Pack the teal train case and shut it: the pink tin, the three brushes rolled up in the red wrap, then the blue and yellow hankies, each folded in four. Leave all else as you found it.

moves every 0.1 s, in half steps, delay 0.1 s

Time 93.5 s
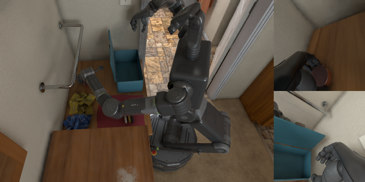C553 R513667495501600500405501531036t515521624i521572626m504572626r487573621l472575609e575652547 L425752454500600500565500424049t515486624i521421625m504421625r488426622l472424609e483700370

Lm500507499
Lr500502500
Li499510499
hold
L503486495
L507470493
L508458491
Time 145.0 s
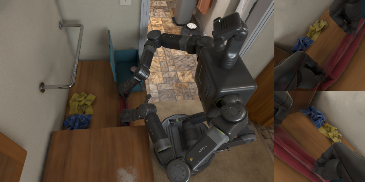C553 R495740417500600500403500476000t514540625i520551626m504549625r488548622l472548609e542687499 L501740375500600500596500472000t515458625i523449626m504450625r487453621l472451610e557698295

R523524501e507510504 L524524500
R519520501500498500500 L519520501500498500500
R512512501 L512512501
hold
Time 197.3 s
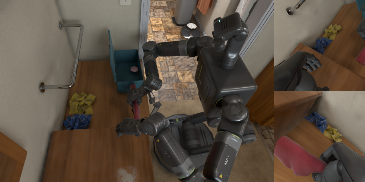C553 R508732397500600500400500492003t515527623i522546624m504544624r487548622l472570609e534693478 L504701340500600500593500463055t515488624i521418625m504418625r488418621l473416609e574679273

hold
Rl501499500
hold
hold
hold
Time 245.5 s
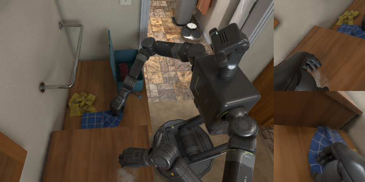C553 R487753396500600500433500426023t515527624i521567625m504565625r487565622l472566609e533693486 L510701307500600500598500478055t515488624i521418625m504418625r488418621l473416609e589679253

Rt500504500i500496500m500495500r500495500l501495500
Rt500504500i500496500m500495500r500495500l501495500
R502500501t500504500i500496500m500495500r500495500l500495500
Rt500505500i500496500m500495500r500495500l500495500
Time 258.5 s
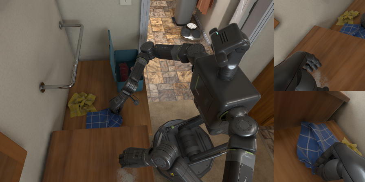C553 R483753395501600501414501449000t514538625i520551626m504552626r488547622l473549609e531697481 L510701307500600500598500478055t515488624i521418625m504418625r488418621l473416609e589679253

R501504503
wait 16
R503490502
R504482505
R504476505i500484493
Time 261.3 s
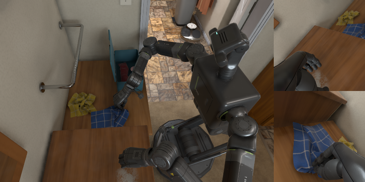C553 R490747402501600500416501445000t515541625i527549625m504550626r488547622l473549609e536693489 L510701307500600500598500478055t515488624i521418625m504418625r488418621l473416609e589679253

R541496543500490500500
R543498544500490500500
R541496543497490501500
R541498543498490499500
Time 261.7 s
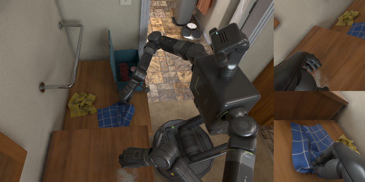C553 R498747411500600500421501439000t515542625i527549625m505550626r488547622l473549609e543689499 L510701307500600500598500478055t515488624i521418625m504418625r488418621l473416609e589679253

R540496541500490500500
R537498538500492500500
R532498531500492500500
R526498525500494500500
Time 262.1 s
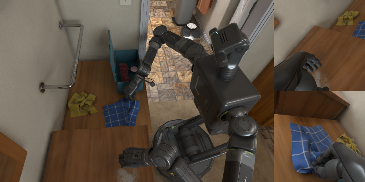C553 R506747419500600500425500434000t515542625i527549625m505550626r488547622l473549609e552683507 L510701308500600500598500478055t515488624i521418625m504418625r488418621l473416609e589679253

R518498520500496500500
R512498511
hold
hold
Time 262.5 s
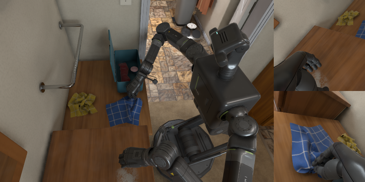C553 R509746423500600500426500432000t515542625i527549625m505550626r488547622l473549609e557680510 L510701308500600500598500478055t515488624i521418625m504418625r488418621l473416609e589679253

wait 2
L503498524500508500500t500497500i500503500m500503500r500503500l500503500
L502500550500518500500t500495500i500505500m500505500r500505500l500505500
L502500572500524500500i500505500r500505500
L501500583500528500500t500495500i500505500m500505500r500505500l500505500
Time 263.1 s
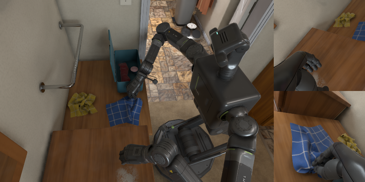C553 R509746422500600500426500432000t515542625i527549625m505550626r488547622l473549609e557680510 L510701312500600500596500472050t515486624i521421625m504421625r488420621l473419609e586680254

L504500594500532500500t500496500i500504500
L505502600500534500500t501495500m500502500
L503502602500536500500t500499500m500501500
L503502602500536500500t500495499i500503500m500502500
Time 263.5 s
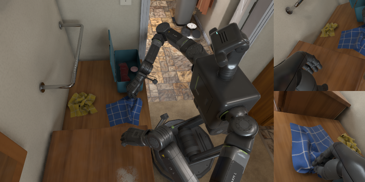C553 R509746423500600500426500432000t515542625i527549625m505550626r488547622l473549609e557680510 L510701331500600500588500452040t515481624i521426625m504426625r488425621l473423609e575683261

L503504602502536501500t500501500i500500501m500501500
L506504601502536501500t500501500i500499500e442504553
L506504591500534500500m500499500
L506506587500532500500
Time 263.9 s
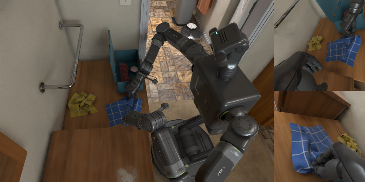C553 R509746423500600500426500432000t515542625i527549625m505550626r488547622l473549609e557680510 L510703353500600500572500431038t515479624i521427626m504427625r488425621l473423609e562685272

L506518584500534500500
L505528581502534501500
L506546577500536500500
L507560572500534500500
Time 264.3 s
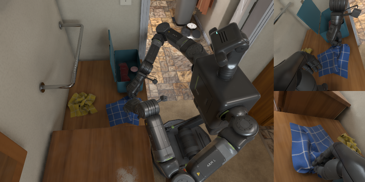C553 R509747423500600500426500432000t515542625i527549625m505550626r488547622l473549609e557680510 L511706370500600499553499415039t515480624i521426625m504426625r488425621l473423609e552687283

L508570556500526500500
L506572541500518500500
L504576522500510500500
L502580511
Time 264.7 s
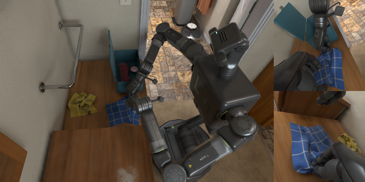C553 R509747423500600500426500432000t515542625i527549625m505550626r488547622l473549609e557680510 L512720383501600498536498407039t515480624i521426625m504426625r488425621l473423609e550694293

L502588504502500501500
L502586501
L503576499
L503558499e513522502
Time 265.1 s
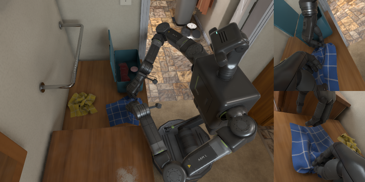C553 R509746423500600500426500432000t515542625i527549625m505550626r488547622l473549609e557680510 L512738385501600499534498406039t515480624i521426625m504426625r488425621l473423609e553703294

L503532499
L501510498
hold
hold
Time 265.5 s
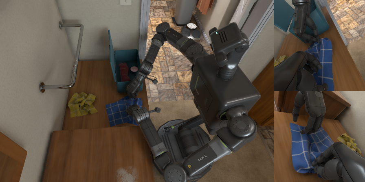C553 R509746423500600500426500432000t515542625i527549625m505550626r488547622l473549609e557680510 L512747385500600499534499406039t515480624i521426625m504426625r488425621l473423609e555706294

hold
hold
hold
L502496497
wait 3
Le493488496
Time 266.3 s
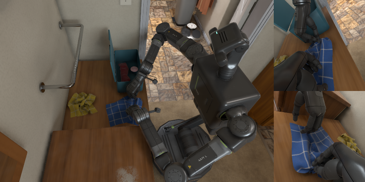C553 R509746423500600500426500432000t515542625i527549625m505550626r488547622l473549609e557680510 L512746385500600499534499406039t515480624i521426625m504426625r488425621l473423609e556706294

Le485468490
L501498498e480452487
Le479446488
Le481450489
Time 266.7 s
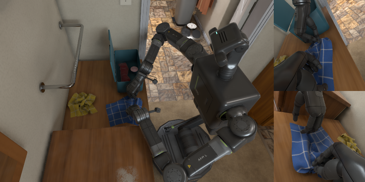C553 R509746423500600500426500432000t515542625i527549625m505550626r488547622l473549609e557680510 L512746385500600499534499406039t515480624i521426625m504426625r488425621l473423609e553701292

hold
hold
hold
L503504499
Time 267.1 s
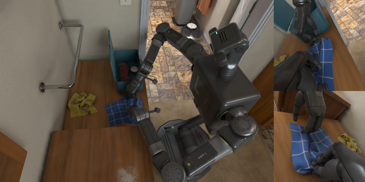C553 R509747423500600500426500432000t515542625i527549625m505550626r488547622l473549609e557680510 L512746385500600499534499406039t515480624i521426625m504426625r488425621l473423609e551694291

L503512499
L504518498
L502518497
L501516498
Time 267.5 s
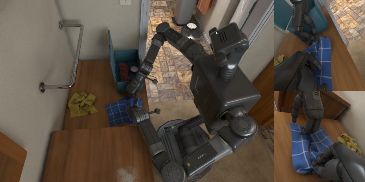C553 R509746423500600500426500432000t515542625i527549625m505550626r488547622l473549609e557680510 L513749384501600499534499406039t515480624i521426625m504426625r488425621l473423609e551696291

L501514498
hold
hold
hold
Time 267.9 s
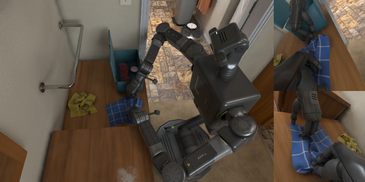C553 R509746423500600500426500432000t515542625i527549625m505550626r488547622l473549609e557680510 L512752384500600499534499406039t515480624i521426625m504426625r488425621l473423609e552697291

L503498499
L503500499
L503504499
L501504498
L501504498
L501504498
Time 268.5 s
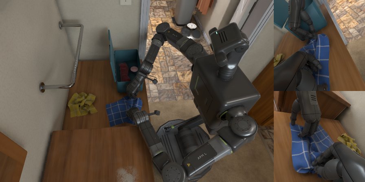C553 R509746423500600500426500432000t515542625i527549625m505550626r488547622l473549609e557680510 L512753384500600499534499406039t515480624i521426625m504426625r488425621l473423609e552698291

L501506498
hold
L502504497
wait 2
Lt500495500i500504500m500504500r500505500l500505500
hold
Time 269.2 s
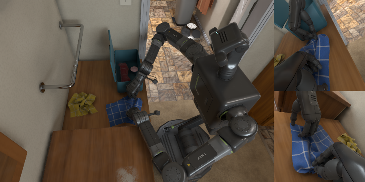C553 R509747423500600500426500432000t515542625i527549625m505550626r488547622l473549609e557680510 L512753385500600499534499406039t515480624i521427625m504427625r488425621l473424609e552698291

Lm500504500r500505500l500505500
Lt500496500i500504500m500504500r500505500l500505500
Lt500496500m500504500r500505500l500505500
Lt500496500i500503500m500504500r500505500l500505500
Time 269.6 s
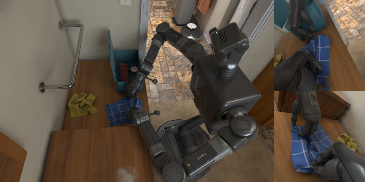C553 R509746423500600500426500432000t515542625i527549625m505550626r488547622l473549609e557680510 L512753385500600499534499406030t515476624i521431625m504432625r488432621l472430609e552698291

Lt500496500i500504500m500504500r500505500l500505500
Lt500495500m500504500r500505500l500505500
Li500504500m500504500r500505500l500505500
Lt500495500i500504500m500504500r500505500l500505500
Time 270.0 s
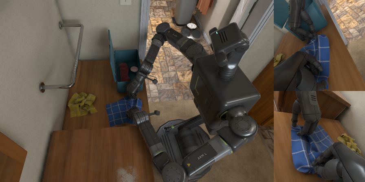C553 R509746423500600500426500432000t515542625i527549625m505550626r488547622l473549609e557680510 L512753385500600499534499406021t515471624i521434625m504437625r488438622l472437609e552698291

Lt500495500m500504500r500505500l500505500
Lt500495500i500504500m500504500r500505500l500505500
Lt500495500i500504500m500505500r500505500l500506500
L502504497t500494500i500505500m500505500r500505500l500506500
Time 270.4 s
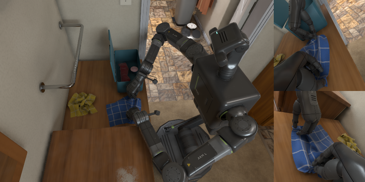C553 R509746423500600500426500432000t515542625i527549625m505550626r488547622l473549609e557680510 L512753385500600499534499406013t514467625i521436625m504441625r488444622l472443609e552698291

Lt501494500i500505500m500505500r500505500l501506500
L502504497t501494500i500506500m500505500r500505500l501505500
Lt500494500i500506500m500505500r500505500
Lt500494500i500507500m500505500
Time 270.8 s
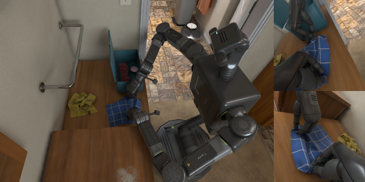C553 R509746423500600500426500432000t515542625i527550626m505550626r488547622l473549609e557680510 L512753385500600499534499406002t515460625i521441626m504447626r487450622l473450610e552698291

Lt500494499i500508499m500506499
Lt500494499i500508499m500506499
Li500509498m500502499
Lt501496499i500505499m501503499
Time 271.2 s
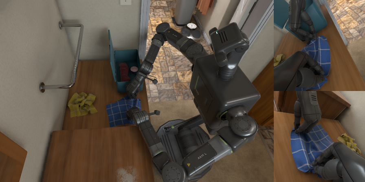C553 R509746423500600500426500432000t515542625i527550626m505550626r488547622l473549609e557680510 L512752385500600500534500406000t515459626i522446627m503449626r487453622l473451609e552698292

Lt501486495i499509496m501505497
L503504495t503475490i498515494m501510496
Lt503468487i497518492m501511495
Lt504470487m501511495
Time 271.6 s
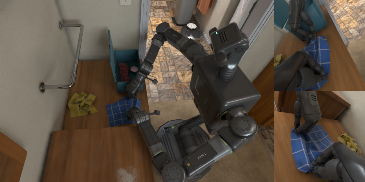C553 R509747423500600500426500432000t515542625i527550626m505550626r488547622l473549609e557680510 L512753385500600499534499406000t514456625i523448626m504450626r487453622l473451609e552698292

Lt504473488
Li493512495
Lt504474488
Li495512494
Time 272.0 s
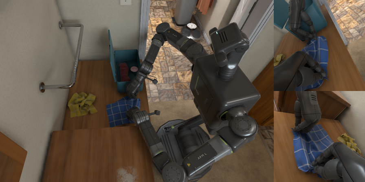C553 R509746423500600500426500432000t515542625i527550626m505550626r488547622l473549609e557680510 L513752385500600499534499406000t512451624i522452625m504449627r487453622l473451609e552698291

Li500513494
L501504496
hold
hold
Lm502513494
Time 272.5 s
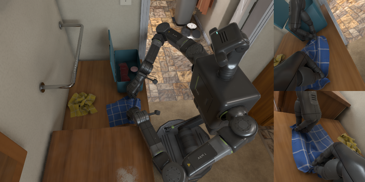C553 R509746423500600500426500432000t515542625i527550626m505550626r488547622l473549609e557680510 L513752385500600499534499406000t510450623i518452624m503448627r487453622l473451609e552698291

hold
hold
L502504497
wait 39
L501496498
L502494497
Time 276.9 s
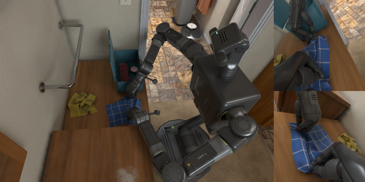C553 R509746423500600500426500432000t515542625i527550626m505550626r488547622l473549609e557680510 L512752385500600499534499406000t510450623i518452624m503447628r487453622l473451609e552698291

L501490498
L501488498
hold
hold
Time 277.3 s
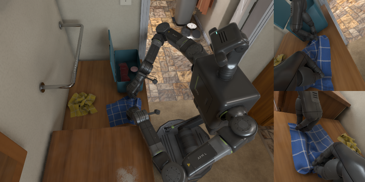C553 R509746423500600500426500432000t515542625i527549625m505550626r488547622l473549609e557680510 L512751384500600499534499406000t510449623i518452624m504446628r487453622l473451609e552697291

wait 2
L504496498502502501500t507480491i502512495m501512494r500499500l499499500
L504496498502504504500t505497498i503501500m500500498r499489501l499494501
L507496497502506504500t503520501i503483503m499485499r499480501l498480501
L507496497501506506500t501532501i504471503m499482499r499478500l500473500
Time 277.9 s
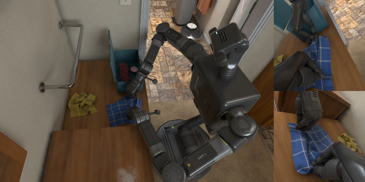C553 R509746423500600500426500432000t515542625i527549625m505550626r488547622l473549609e557680510 L513750384499600500533500406000t510449623i519452625m503446628r487451622l472449610e552697291

L507496497501506506500t501532501i503474502m499480499r501486499l501480499
L506496499501506506500t502520500i502484500m501488499r501491499
L506496499502504504500i501492499r501493500l501496499
L504496498502504504500i499498498r500495500
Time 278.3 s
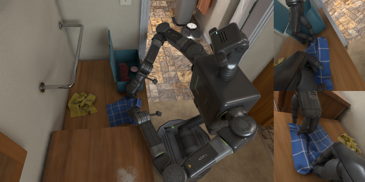C553 R509746423500600500426500432000t515542625i527549625m505550626r488547622l473549609e557680510 L513750384496600500529502404039t512480623i523426628m502425627r487429622l472424610e553697290

Lt501501500m501500499
hold
Lt501499501
hold
Lt501499501i499500500m500501500
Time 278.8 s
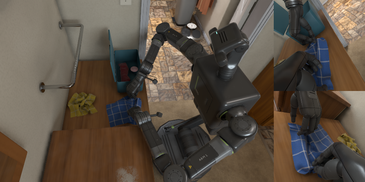C553 R509746423500600500426500432000t515542625i527549625m505550626r488547622l473549609e557680510 L514750384494600501527503404043t514483623i522424626m504424626r487424622l473422609e553697289

hold
Lt501500500
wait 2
L503502499
L503508499
L503510499500498500500
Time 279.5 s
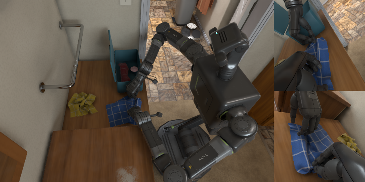C553 R509746423500600500426500432000t515542625i527549625m505550626r488547622l473549609e557680510 L514750384494600501527503404042t515482624i521424626m504425626r487424622l473422609e553697289

L501508498
L501504498
hold
hold
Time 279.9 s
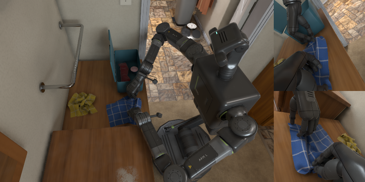C553 R509746423500600500426500432000t515542625i527549625m505550626r488547622l473549609e557680510 L514752384494600501528503404042t515482624i521424626m504425626r487424622l473422609e553698289

hold
L503500499
L503502499
L501506498
L501508498
L502510497
